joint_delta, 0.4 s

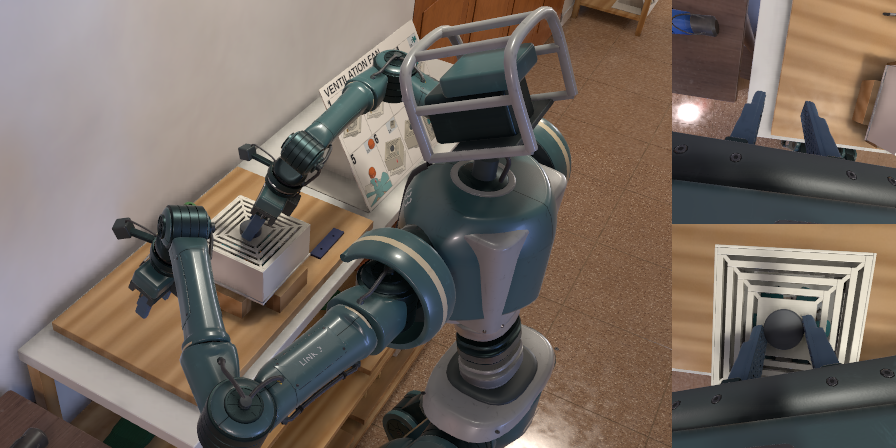R joints 97 10 -93 105 -109 79 76, 434 71 161, 40 16 -90, 38 -92 0, 40. L joints 89 89 -70 127 -93 88 41, 388 374 223, 37 1 -93, 6 -100 1, 40. Torso joints 416. Base. Camera -382 1054 1220, 42 -65 -63, -81 -58 6

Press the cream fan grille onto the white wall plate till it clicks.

R504495504495511508495494 L500501500501500500500500 B500500500
